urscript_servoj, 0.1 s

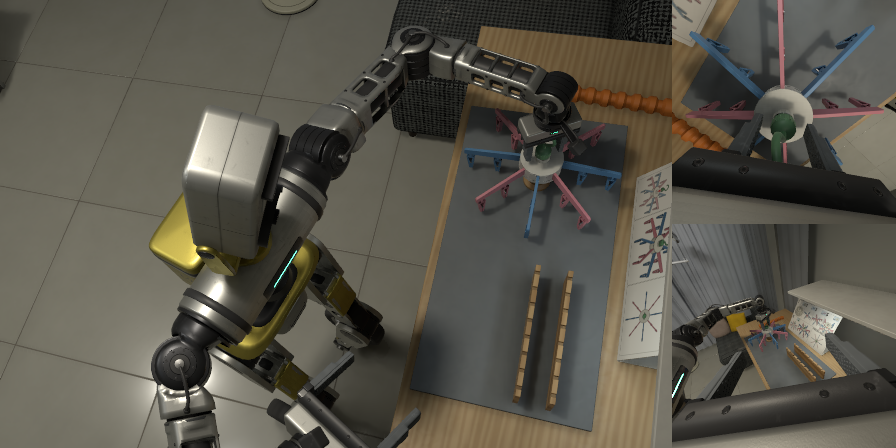R joints 71 49 -18 115 -64 74 -12, 374 -117 512, 23 93 -29, 97 -21 10, 110. L joints 18 81 -13 90 -99 95 -43, 373 526 145, 0 0 -100, -71 -70 0, 58. Torso joints 464. Base. Camera 543 -226 1443, -33 28 -90, 85 50 -16
servoj([1.2338, 0.8522, -0.3134, 2.0021, -1.1240, 1.2929, -0.2096]) # right
rq_move(0) # right
servoj([0.3159, 1.4065, -0.2354, 1.5649, -1.7322, 1.6523, -0.7591]) # left
rq_move(121) # left
set_torso([0.464])
set_base([0.000, 0.000, 0.0000])

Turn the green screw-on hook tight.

servoj([0.3056, 1.4066, -0.2248, 1.5657, -1.7322, 1.6502, -0.2887]) # left
set_base([0.000, 0.000, -0.0001])
